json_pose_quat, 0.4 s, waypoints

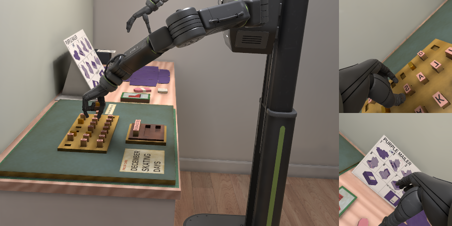R 475 -352 1100, 0 0 -100, 100 0 0, 81, tips 13 -10 103, 18 89 104, 3 90 105, -11 90 102, -24 88 86. L 588 246 878, 0 0 -100, -100 1 0, 15, tips 12 -20 104, 13 -59 105, 5 -37 62, -8 -34 56, -18 -33 50. Base. Camera 359 1654 1343, -2 -95 -30, -100 0 6
{"right": {"position": [0.475, -0.352, 1.100], "rotation": [0.001, -0.707, -0.707, 0.000], "gripper": 0.081, "thumb": [0.013, -0.010, 0.103], "index": [0.018, 0.089, 0.104], "middle": [0.003, 0.090, 0.105], "ring": [-0.011, 0.090, 0.102], "little": [-0.024, 0.088, 0.086]}, "left": {"position": [0.588, 0.246, 0.878], "rotation": [0.000, -0.703, 0.711, 0.002], "gripper": 0.015, "thumb": [0.012, -0.020, 0.104], "index": [0.013, -0.059, 0.105], "middle": [0.005, -0.037, 0.062], "ring": [-0.008, -0.034, 0.056], "little": [-0.018, -0.033, 0.050]}, "base": [0.000, 0.000, 0.000]}

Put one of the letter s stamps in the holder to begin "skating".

{"right": {"position": [0.476, -0.352, 1.100]}, "left": {"position": [0.590, 0.237, 0.852], "rotation": [0.002, -0.703, 0.711, 0.003], "gripper": 0.013, "thumb": [0.013, -0.022, 0.104], "index": [0.013, -0.056, 0.105]}}
